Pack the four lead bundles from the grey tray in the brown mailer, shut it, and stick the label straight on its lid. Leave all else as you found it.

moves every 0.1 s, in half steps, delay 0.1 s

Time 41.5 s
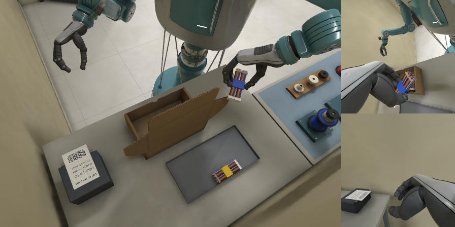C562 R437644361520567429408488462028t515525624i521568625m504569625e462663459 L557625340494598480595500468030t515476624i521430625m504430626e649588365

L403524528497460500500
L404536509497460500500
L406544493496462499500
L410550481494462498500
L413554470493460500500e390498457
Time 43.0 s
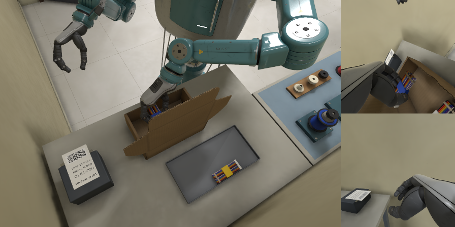C562 R437644361520567429408488462028t515525624i521568625m504569625e462663459 L503659328517594470587500550030t515476624i521431625m504431625e586593343

hold
hold
L501520498
L502544497e497520500
L504568495e494534501
L505580494e493544502
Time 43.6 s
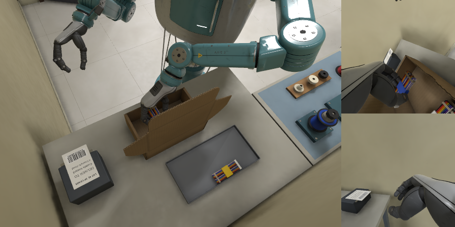C562 R437644361520567429408488462028t515525624i521568625m504569625e462663459 L503664328517594470587500549031t515476624i521430625m504430625e585595344

L504576495e495544504
L504560495e496536505
L501544498e496526505
L500534500t501487497i500507499m500505499e498520503
L500520500t500496499i500502499m500502499e499512502
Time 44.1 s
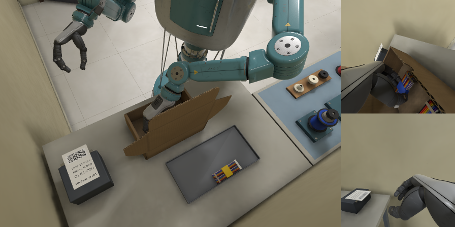C562 R437644361520567429408488462028t515525624i521568625m504569625e462663459 L504681327517594470587500550031t515476624i521430625m504430625e583605345

Lt500501500i500499500m500499500e500504500
Lt500501500m500499500
Lt500501500i500498500m500498500
Lt500502500i500497500m500497500
Lt500505500i500493500m500494500
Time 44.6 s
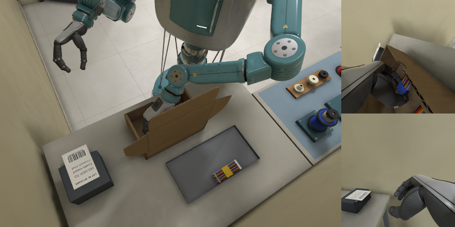C562 R437644361520567429408488462028t515525624i521568625m504569625e462663459 L504683327517594470587500550035t515479624i521429625m503429626e583607345

Lt500506500i500492500
Lt500504500i500492500
Li501494500
Li500499500m501499500
Li500501500
